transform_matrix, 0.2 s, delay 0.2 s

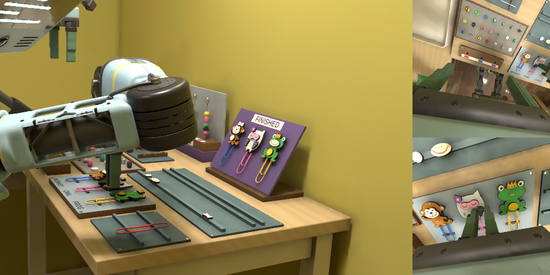R 417 -139 23, 0 1 -100, -11 -99 -1, 13. L 425 193 264, 0 0 -100, 0 -100 0, 110. Base. Camera -38 -1115 346, 57 80 -20, 82 -57 5
right matrix: 0.994 -0.108 0.005 0.417 -0.108 -0.994 0.006 -0.139 0.004 -0.006 -1.000 0.023; gripper: 0.013
left matrix: 1.000 0.002 0.000 0.425 0.002 -1.000 -0.001 0.193 0.000 0.001 -1.000 0.264; gripper: 0.110
base: 0.000 0.000 0.000

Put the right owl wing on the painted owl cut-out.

right gripper: 0.028
